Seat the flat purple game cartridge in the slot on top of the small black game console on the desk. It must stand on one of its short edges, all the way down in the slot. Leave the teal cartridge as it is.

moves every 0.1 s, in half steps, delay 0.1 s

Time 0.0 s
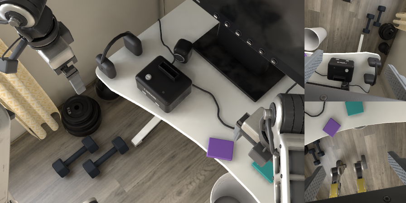C564 R544663296500600500565500424110e533620225 L443651342500600500435500576110e372602352

hold
L496508502499498498500
L491518505498496496500
L480536509495492491500
L471558514492486486497
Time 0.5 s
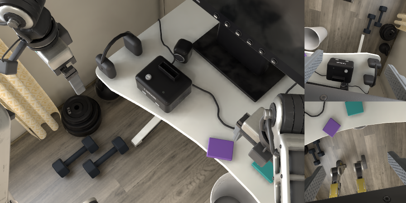C564 R544663296500600500565500424110e533620225 L442654343502600499433502574110e371603353

L462574518489482483500
L460584519487478480500
L465592515485476476500
L470594512482474476496
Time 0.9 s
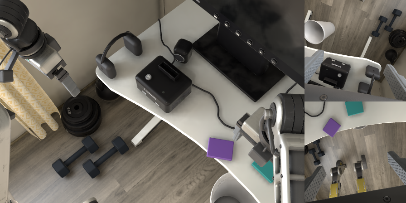C564 R544663296500600500565500424110e533620225 L434671346517598491424518563107e356622356

L481594508477470474500
L492596502473466471497e447668440
L506594494469462472500
L522588490464460472497
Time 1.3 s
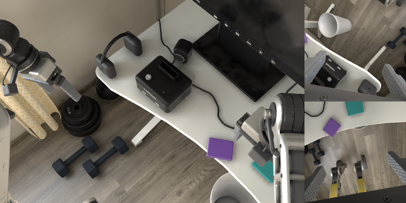C564 R544663296500600500565500424110e533620225 L431692348540590480419545538100e342659349

L542578484461458474500
L559568479459458475497
L575556475459460479500
L588544473459464484497e532550501
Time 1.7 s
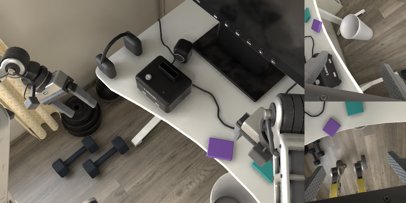C564 R544663296500600500565500424110e533620225 L441708343564572472424565496094e338677336

L595532473459466488500e551560506
L599526473461468491500e564568504
L600520475466470496500e575570500
L601516477469474501497e586570494
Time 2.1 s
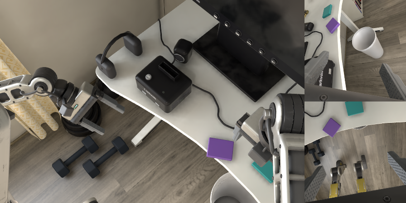C564 R544663296500600500565500424110e533620225 L462716337576558470435564459091e349689337

L602514479471474505500e596566493
L603512480471474509500e603558489
L602512483473474513500e609548486
L602512486476474515500e612538484
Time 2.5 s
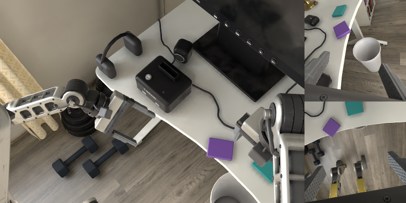C564 R544663296500600500565500424110e533620225 L484719332579555472443549434088e369704335

L601516488478474519500
L600518491478472523500
L598520492477468524500
L596524493475464525500
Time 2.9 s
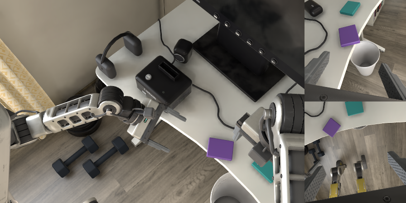C564 R544663296500600500565500424110e533620225 L506723329575562478452528417088e394710331

L592528493476462522500
L582532492477464520500
L561528490480470513500
L539522492486480508500
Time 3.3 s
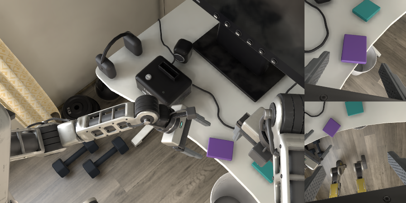C564 R544663296500600500565500424110e533620225 L525729326570570484473506404088e416709324

L520512498493488504500e522498481
hold
hold
L499502503500500500500
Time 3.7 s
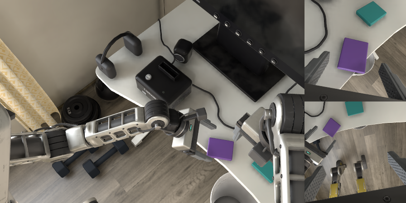C564 R544663295500600500565500424110e533620225 L529731325569571486480500402088e422708320

hold
hold
L502504499
L504514500
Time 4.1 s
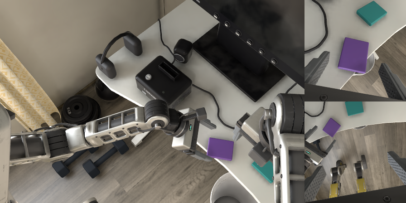C564 R544663296500600500565500424110e533620225 L529731326569571486480500402088e422708320

L509522500
L512528498
L511528496
L511526496500500500490
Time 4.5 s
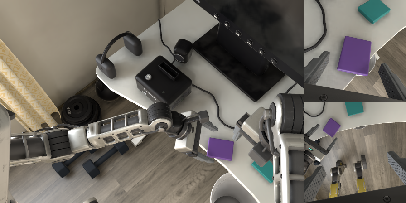C564 R544663296500600500565500424110e533620225 L531736325569571486480500402088e423708319

L510520497
L506516499
L503510501
hold
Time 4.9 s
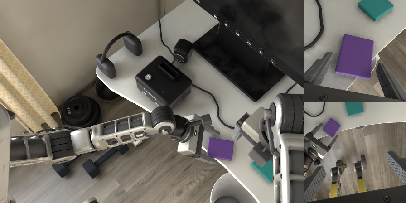C564 R544663296500600500565500424110e533620225 L533741325569571486480500402078e425708318

hold
L500498500500500500460
L500500500500500500460
L500500500500500500460
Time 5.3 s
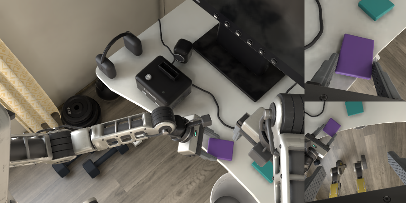C564 R544663296500600500565500424110e533620225 L533741325569571486480500402059e425708318

L500500500500500500490
L500500500500500500490
L500500500500500500490
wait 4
L501492502502502499500
L499484503504504500500
L493472508514510501500
L487462514525518505500
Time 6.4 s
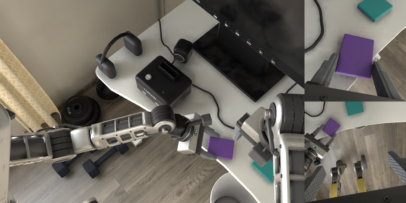C564 R544663296500600500565500424110e533620225 L533739325569571486478503403059e425707319

L481452524537528505500
L475446534547536506500e497478545
L468442542550540509500
L463440550551542511500
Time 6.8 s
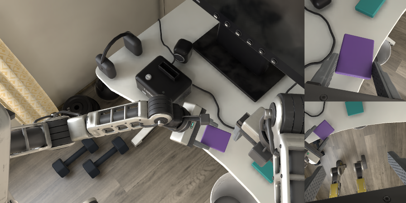C564 R544663296500600500565500424110e533620225 L528728331564577494456530415059e424704327

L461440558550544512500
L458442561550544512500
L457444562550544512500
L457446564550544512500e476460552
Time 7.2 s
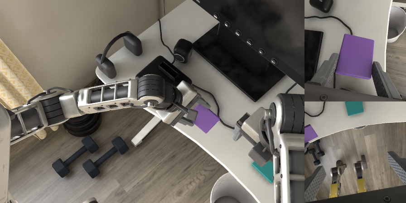C564 R544663296500600500565500424110e533620225 L519715344557582505430551450059e421695341

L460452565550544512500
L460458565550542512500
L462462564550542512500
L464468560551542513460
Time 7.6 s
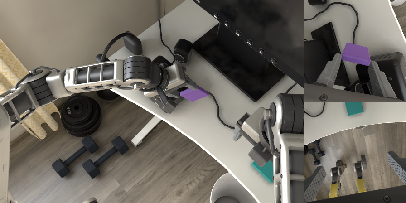C564 R544663296500600500565500424110e533620225 L510705358553582519416555497049e415686352

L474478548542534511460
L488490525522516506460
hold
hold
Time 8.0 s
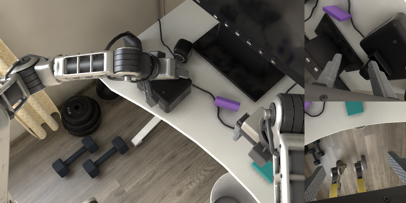C564 R544663296500600500565500424110e533620225 L506701366552580528415546525044e409680358

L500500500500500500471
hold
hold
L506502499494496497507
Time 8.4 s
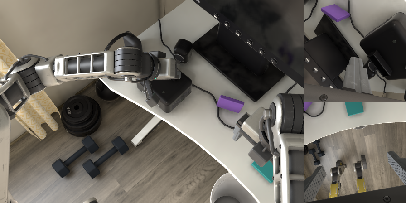C564 R544663296500600500565500424110e533620225 L506701366552580528415546525000e409680358

L512506498485488494514
L524514494475478491500
L535518493464472488512
L541522491456466485500
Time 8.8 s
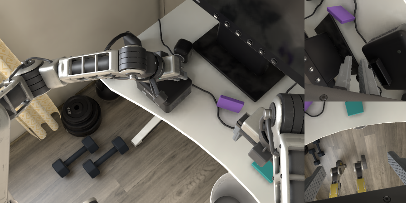C564 R544663296500600500565500424110e533620225 L510703365554581523416553508025e412681356

L544522490451460486512
L546524489451458486500
L549524489452460487509
L549524489452460487500
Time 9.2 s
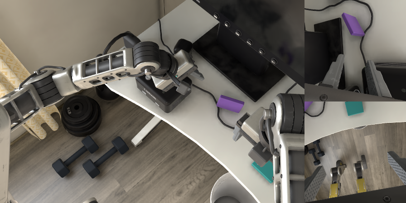C564 R544663296500600500565500424110e533620225 L520708363557581510426557464047e419685351

L550524491451458486503
L548524492451458486500e535516465
L547522495452460487500e535512465
L545522494450460488500
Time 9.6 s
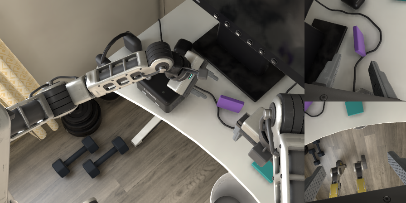C564 R544663296500600500565500424110e533620225 L530713361564577499448542425050e427688344

L543522495450462488500
L537520496453464489500
L530518497457468492500
L520514496468478495500
